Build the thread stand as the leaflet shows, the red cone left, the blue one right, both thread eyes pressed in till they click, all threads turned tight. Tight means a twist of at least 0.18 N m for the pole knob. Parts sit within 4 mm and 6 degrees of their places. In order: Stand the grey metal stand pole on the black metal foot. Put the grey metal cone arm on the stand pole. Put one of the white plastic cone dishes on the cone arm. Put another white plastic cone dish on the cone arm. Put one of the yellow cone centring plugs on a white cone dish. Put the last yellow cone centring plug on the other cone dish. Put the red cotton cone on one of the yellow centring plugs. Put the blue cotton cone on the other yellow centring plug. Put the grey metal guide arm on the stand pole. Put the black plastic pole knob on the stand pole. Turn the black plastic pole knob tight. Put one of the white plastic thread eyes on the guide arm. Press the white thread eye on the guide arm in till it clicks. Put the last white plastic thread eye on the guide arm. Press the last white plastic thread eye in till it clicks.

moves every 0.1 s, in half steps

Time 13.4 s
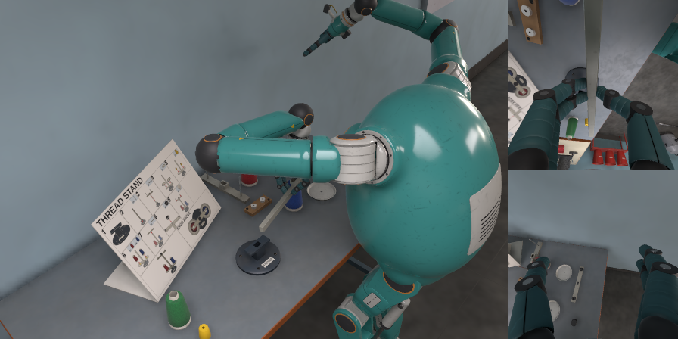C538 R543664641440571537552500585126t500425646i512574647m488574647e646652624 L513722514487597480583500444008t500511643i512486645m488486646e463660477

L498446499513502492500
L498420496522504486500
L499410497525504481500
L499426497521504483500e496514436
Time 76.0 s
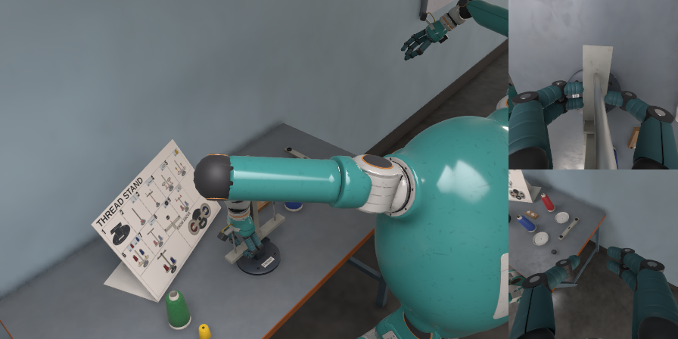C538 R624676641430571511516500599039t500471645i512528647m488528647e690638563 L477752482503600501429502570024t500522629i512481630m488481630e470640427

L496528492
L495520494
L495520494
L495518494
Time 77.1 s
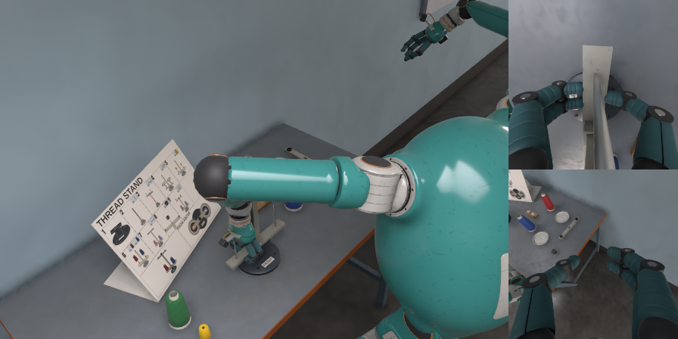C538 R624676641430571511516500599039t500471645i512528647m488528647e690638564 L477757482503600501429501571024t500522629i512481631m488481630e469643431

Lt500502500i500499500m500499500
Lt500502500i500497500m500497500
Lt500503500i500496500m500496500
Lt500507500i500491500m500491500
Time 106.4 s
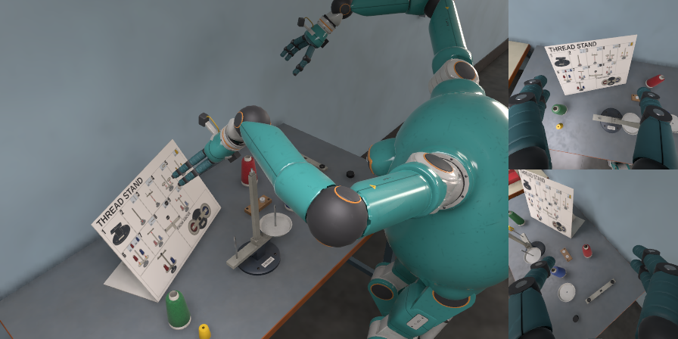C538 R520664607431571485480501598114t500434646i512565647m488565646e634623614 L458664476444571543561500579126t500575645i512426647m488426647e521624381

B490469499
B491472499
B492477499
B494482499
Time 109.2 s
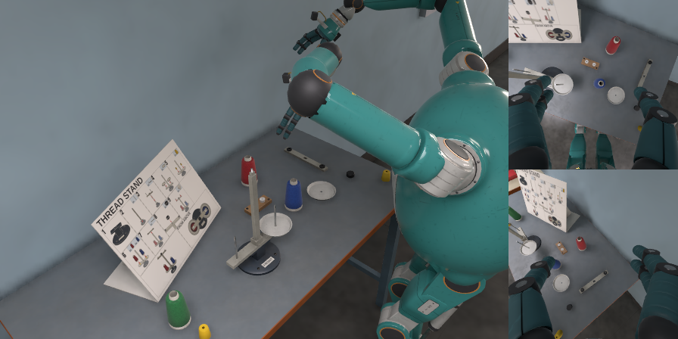C538 R530664617431571485480501598114t500434646i512565647m488565646e646624626 L518679540464592517544500590122t500570646i512431646m488431647e518611456

L559562565494490484500
L554566562494490484500
L552572558494492484500e514536582
L548580553494492484500
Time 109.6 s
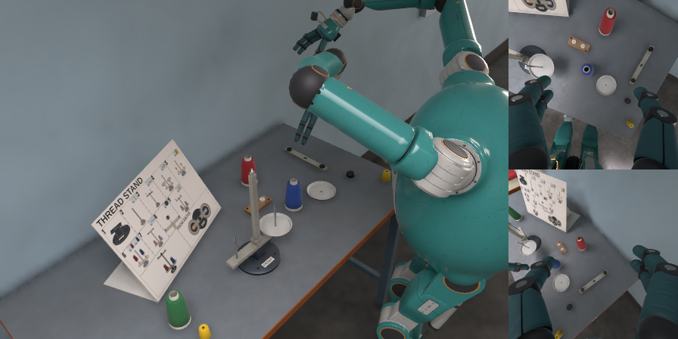C538 R530664617431571485480501598114t500434646i512565647m488565646e645624626 L530694553474596510537500593122t500570646i512431646m488431647e520618476

L544584550494492484500
L538592543494492484500
L534592538496492485500
L529596532496492485500
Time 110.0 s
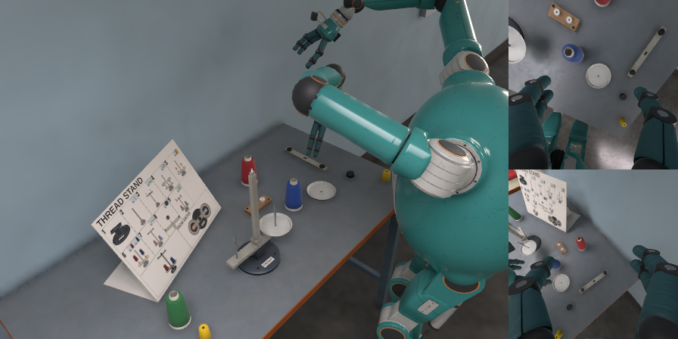C538 R530664617431571485480501598114t500434646i512565647m488565646e645623626 L539714562485599504531500595122t500570646i512431646m488431647e523631490

L522598528496492485500
L518602523496492485500
L515604517497492486500
L509604511499492487500
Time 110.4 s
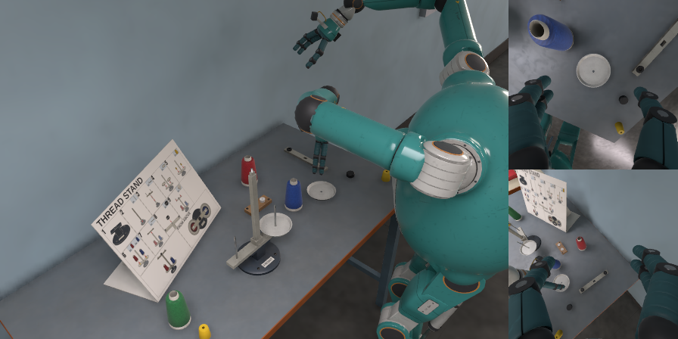C538 R530664617431571485480501598114t500434646i512565647m488565646e645623626 L543736566497600501525500597122t500570646i512431646m488431647e525649498

L505598506498494492500
L504580505
L503556502501498498500
L502528501501500498500
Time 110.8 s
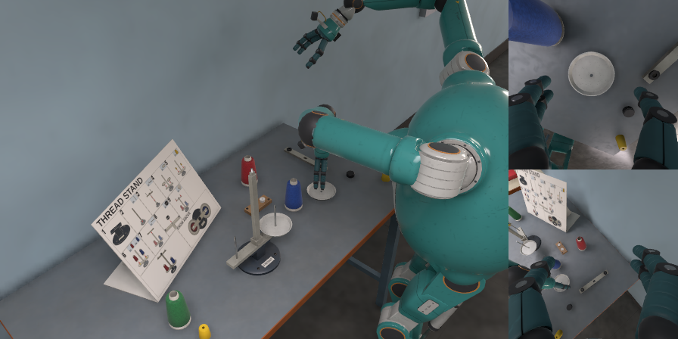C538 R530664617431571485480501598114t500434646i512565647m488565646e645623626 L544751567500600500523500597122t500570646i512431646m488431647e527661500

hold
hold
hold
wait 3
L501526496
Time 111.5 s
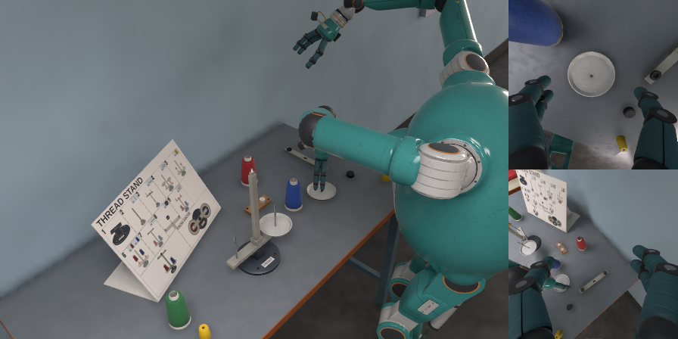C538 R530664617431571485480501598114t500434646i512565647m488565646e645623626 L544751567500600500523500597122t500570646i512431646m488431647e527662500

L503552492
L505566493
L502560497
L501544498
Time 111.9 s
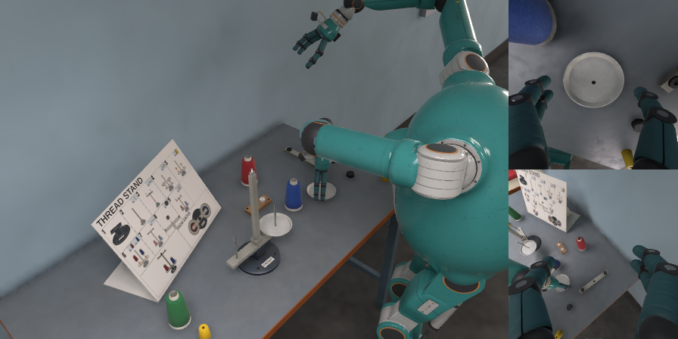C538 R530664617431571485480501598114t500434646i512565647m488565646e645623626 L544763566500600500523500597122t500570646i512431646m488431647e529670501

L500526500
L500518500
L500516500
L498510499
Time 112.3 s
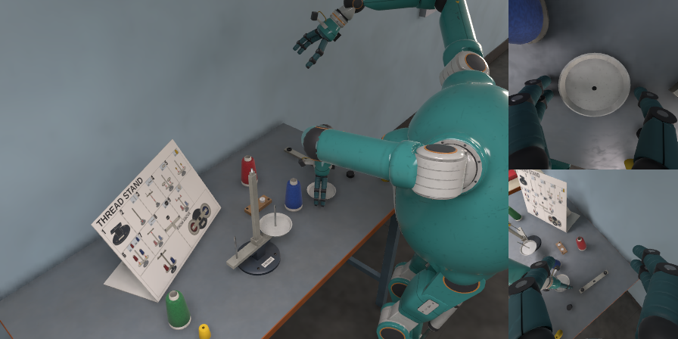C538 R530664617431571485480501598114t500434646i512565647m488565646e646623626 L545768566500600500523500597123t500570646i512431646m488431646e531673501

L498506499
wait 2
Li500500501
Lt500499500
hold
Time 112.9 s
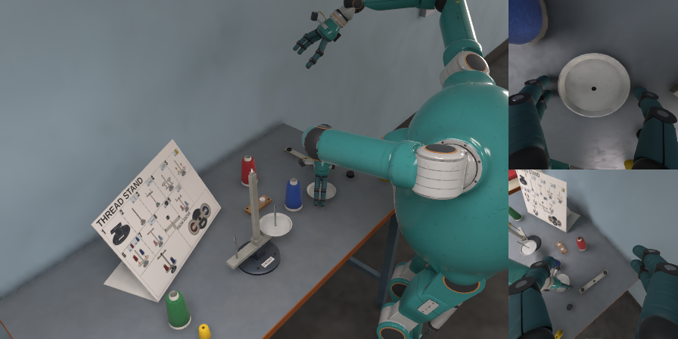C538 R530664617431571485480501598114t500434646i512565647m488565646e645623626 L545768566500600499523501597123t500570646i512430647m488431646e531674502

hold
L498504499t500491500i500509500m500509500
L498502499t500488500i500512500m500513500
Lt500488500i500512500m500513500
Lt500491500i500513500m500513500
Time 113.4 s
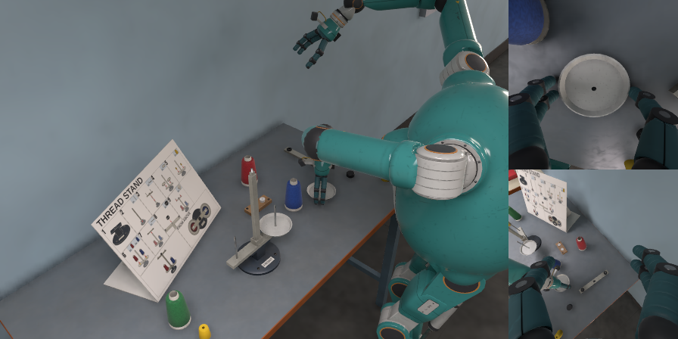C538 R530664617431571485480501598114t500434646i512565647m488565646e645623626 L544768566500600500523500597103t500560645i512439646m488441646e531673502

Lt500494500i500506500m500507500
Lt500498501i500506501m500502501
Lt500507500i500507501
Lt500501501i500505501m500506501
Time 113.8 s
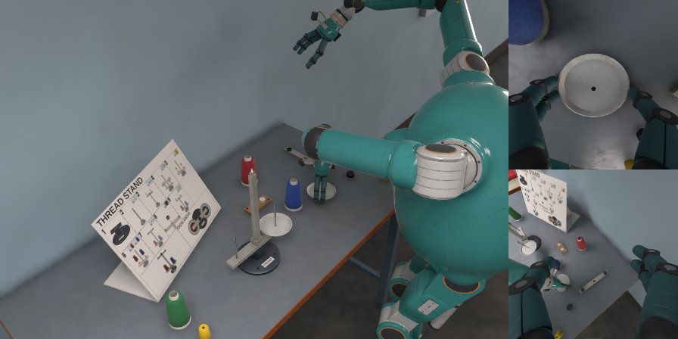C538 R530664617431571485480501598114t500434646i512565647m488565646e645623626 L544768566500600499523501597102t500562646i512443646m488443646e531673502

Lt500495501i500508501m500509501
Lt500488501i500511501m500513501
hold
Lt500490501i500511501m500513501
Li500511501
hold
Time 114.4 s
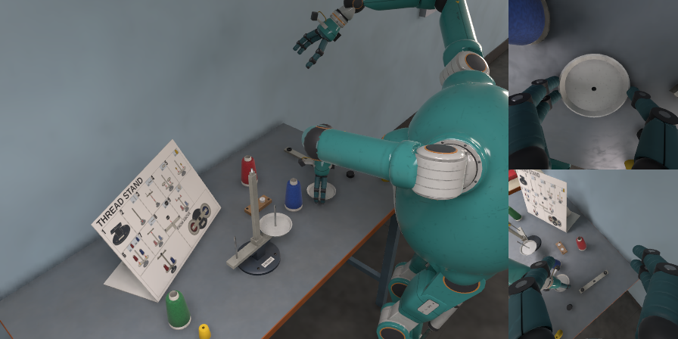C538 R530664617431571485480501598114t500434646i512565647m488565646e645623626 L544768566500600499523501597097t500559646i512445646m488445646e531673502

L502502501
L502488501
L501468503
L499438502e482448495
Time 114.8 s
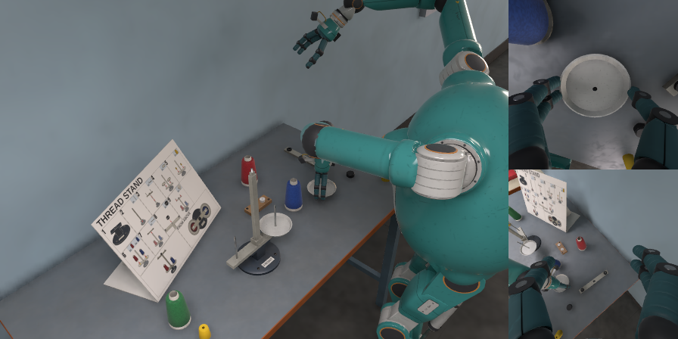C538 R530664617431571485480501598114t500434646i512565647m488565646e645623626 L544763566500600500523500597096t500560646i512447647m488447647e530671501

L500416500
L500400500
L502392501
L500390500
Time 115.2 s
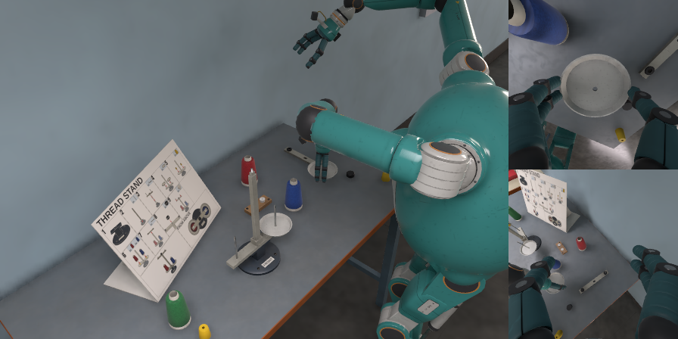C538 R530664617431571485480501598114t500434646i512565647m488565646e646623626 L544741566500600500523500597096t500560646i512447647m488447647e526656499

L499390497
L499392497
L498390496
L496390495
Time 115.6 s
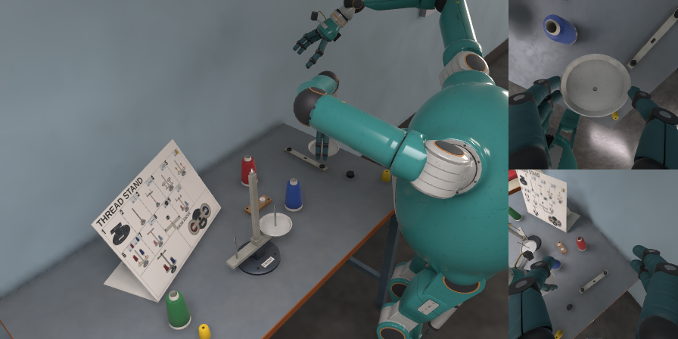C538 R530664617431571485480501598114t500434646i512565647m488565646e646623626 L544718565500600500523500597096t500560646i512447647m488447647e524642496

L496390492501500498500
L494392488
L490392483
L486396478
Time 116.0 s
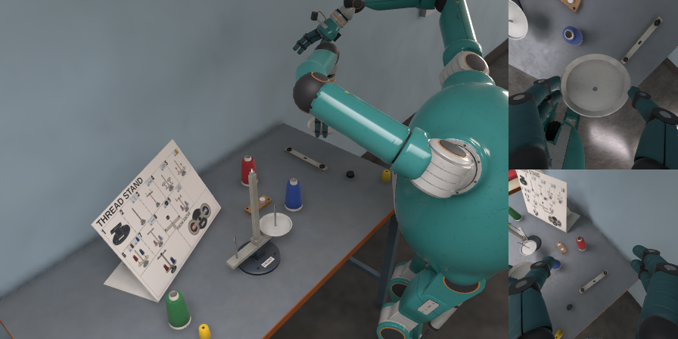C538 R530664617431571485480501598114t500434646i512565647m488565646e646623626 L542694562500600501523499597096t500560646i512447647m488447647e523629490

L483398471
L477402462e500446458
L471406453
L465416442
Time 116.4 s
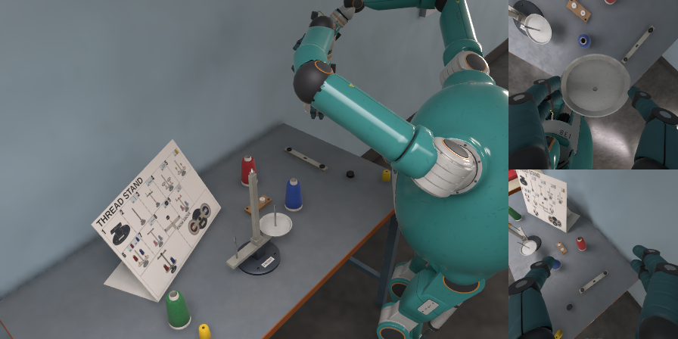C538 R530664617431571485480501598114t500434646i512565647m488565646e646623625 L537673554500600501523499597096t500560646i512447647m488447647e523618481

L459428433
L453436424
L452446418
L448460413
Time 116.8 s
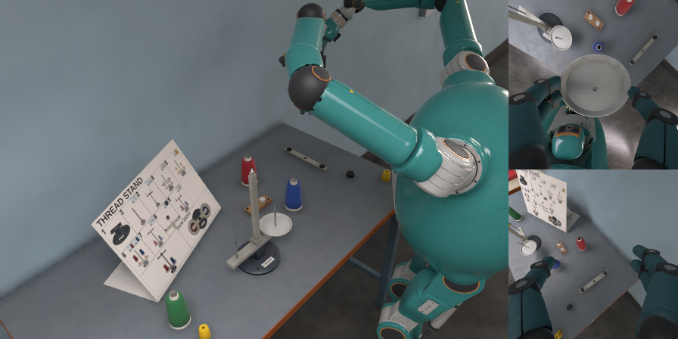C538 R530664617431571485480501598114t500434646i512565647m488565646e645623626 L527660537500600501523499597096t500560646i512447647m488447647e519613464

L445468411t500488501i500507500m500509500
L444476408
L444484408e494500413
L443490407
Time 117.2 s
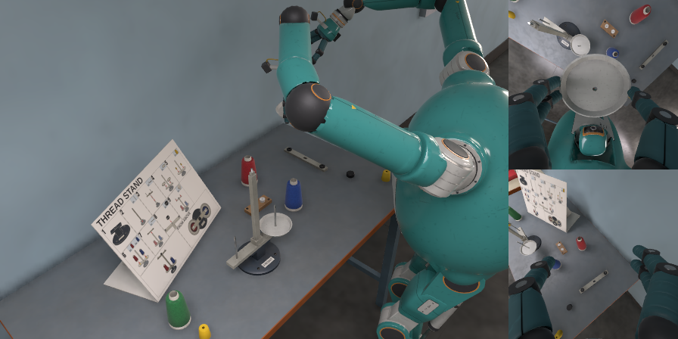C538 R530664617431571485480501598114t500434646i512565647m488565646e646623626 L515655517500600501523499597096t500560646i512447647m488447646e516613445

L444494405
L444502405
L443508407
L446514406497500501500
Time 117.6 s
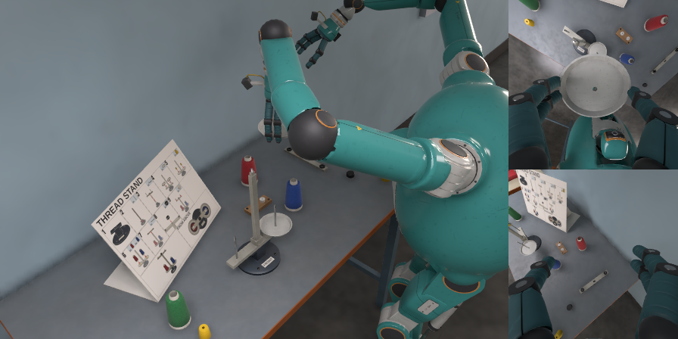C538 R530664617431571485480501598114t500434646i512565647m488565646e646623626 L502656497501600501523499597096t500560646i512447646m488447646e517617427

L446520406e515518425
L446530409499500502500e517520429
L448540413e517522437
L451552420
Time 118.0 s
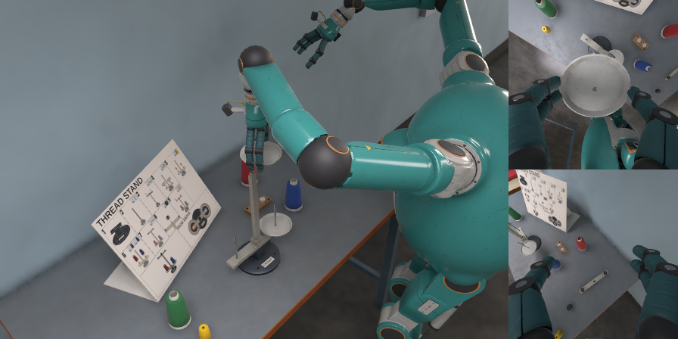C538 R530664617431571485480501598114t500434646i512565647m488565646e646624626 L491663478500600501523499597096t500560646i512447646m488447646e520621412

L455564428
L463580438
L471592451499500502500
L479600464
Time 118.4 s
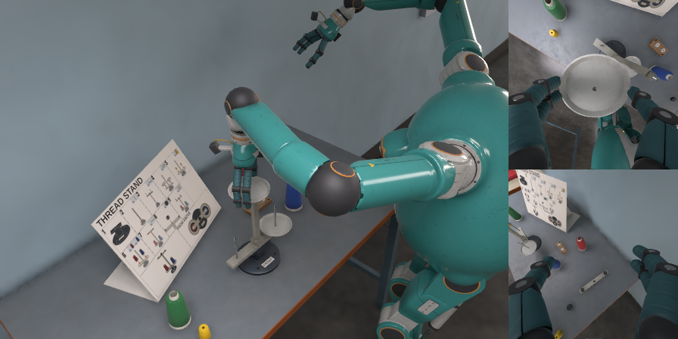C538 R530664617431571485480501598114t500434646i512565647m488565646e646624626 L484679466500600500523499597096t500560646i512447646m488447646e523628402

L484602477
L490606486
L494608491499500502500
L499606494e491524503
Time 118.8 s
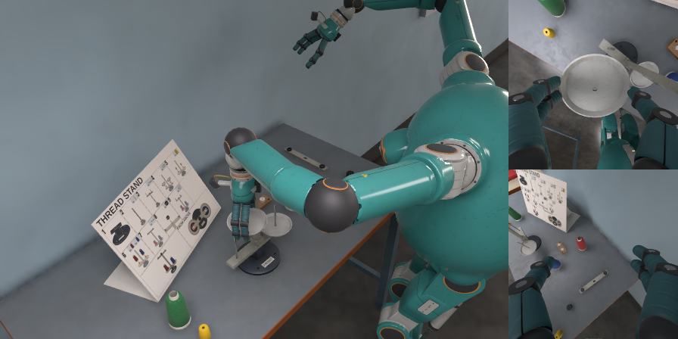C538 R530664617431571485480501598114t500434646i512565647m488565646e645624626 L482705463500600500523500597096t500560646i512447646m488447646e522635399

L499600497
L498580499
L500560500
L500530500
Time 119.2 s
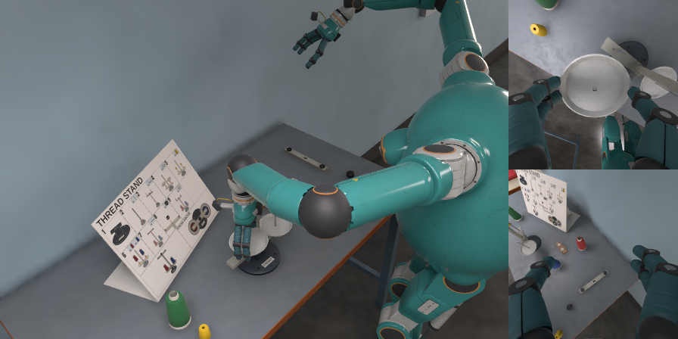C538 R530664617431571485480501598114t500434646i512565647m488565646e645623626 L482720463500600500523500597096t500560646i512447646m488447646e520640401

hold
hold
hold
hold
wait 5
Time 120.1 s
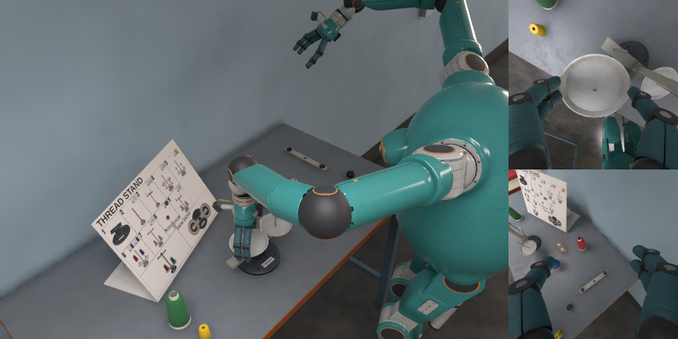C538 R530664617431571485480501598114t500434646i512565647m488565646e645623626 L482720463500600500523500597096t500560646i512447646m488447646e520641401

L489502516
L477504530
L470504540
L469504542501500498500
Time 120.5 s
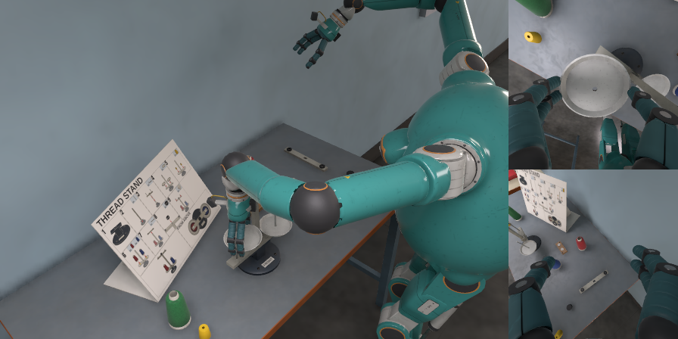C538 R530664617431571485480501598114t500434646i512565647m488565646e645623626 L477721469500600500523500597096t500560646i512447646m488447646e516642406

L472504541
L474504538
L478508531
L485514521
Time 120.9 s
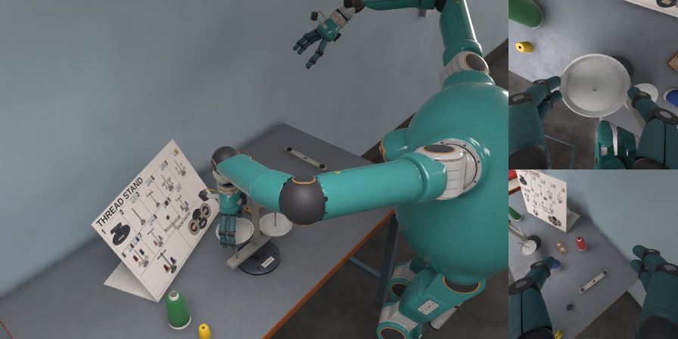C538 R530664617431571485480501598114t500434646i512565647m488565646e645623626 L472723477501600501523499597096t500560646i512447646m488447646e512645414

L493522510
L497524501
L498518499
L500510500
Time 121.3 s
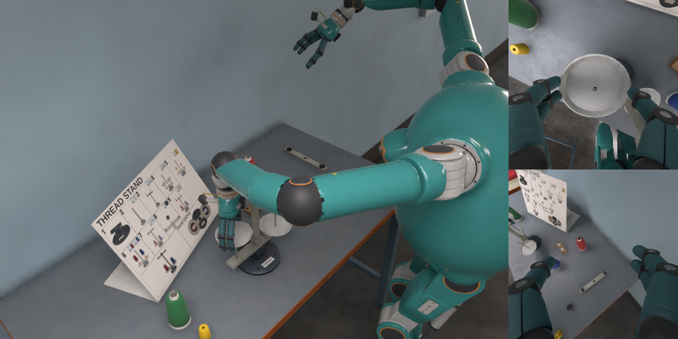C538 R530664617431571485480501598114t500434646i512565647m488565646e645623626 L471727477501600501523499597096t500560646i512447646m488447646e511647416

L502506501
L500506500
L500506500
L500506500
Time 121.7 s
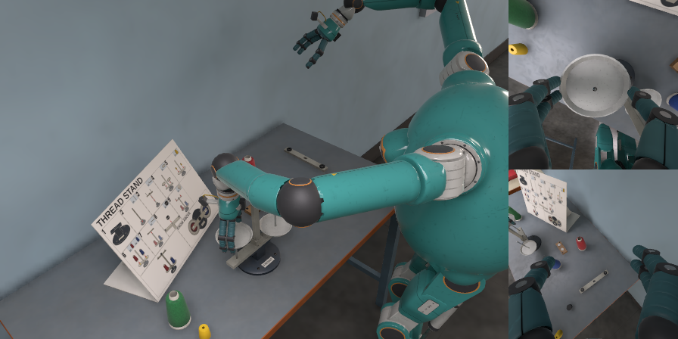C538 R530664617431571485480501598114t500434646i512565647m488565646e645623626 L471728477501600501523499597096t500560646i512447646m488447646e511648416

L500504500
hold
hold
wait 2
L500518500
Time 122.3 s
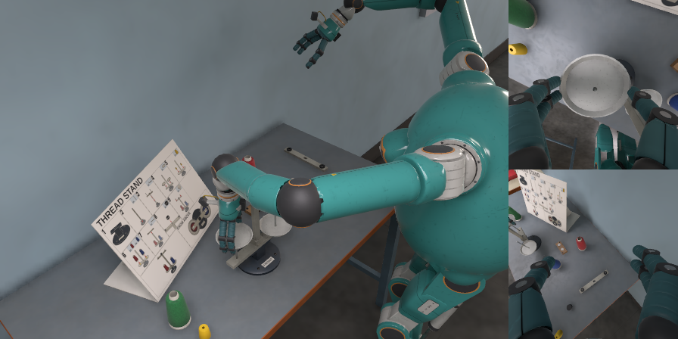C538 R530664617431571485480501598114t500434646i512565647m488565646e645623626 L471729477501600501523499597096t500560646i512447646m488447646e510648416

L500534500
L500544500e496514509
L500542500
L500542500
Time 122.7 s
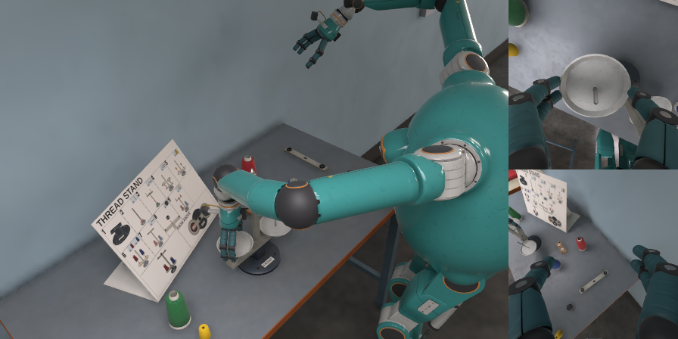C538 R530664617431571485480501598114t500434646i512565647m488565646e646623626 L471738477501600501523499597096t500560646i512447646m488447646e510651418

L499544497
L499542497
L500540500
L500530500
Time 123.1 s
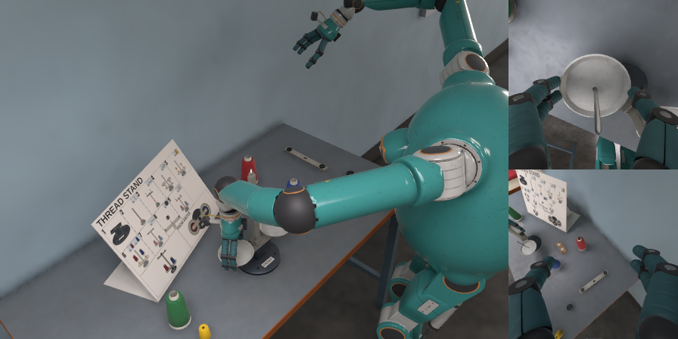C538 R530664617431571485480501598114t500434646i512565647m488565646e645623626 L471747477501600501523499597096t500560646i512447646m488447646e509656420

L500522500
L500516500
L500514500
L500508500
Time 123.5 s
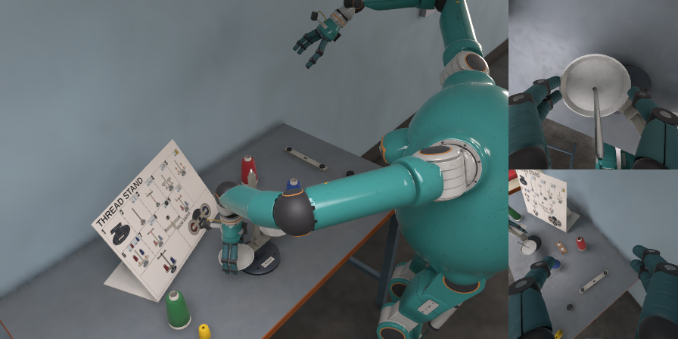C538 R530664617431571485480501598114t500434646i512565647m488565646e645623626 L471750477501600501523499597095t500560646i512448646m488448646e509658420

hold
L499500497t500486501i500509500m500510500
hold
hold
hold
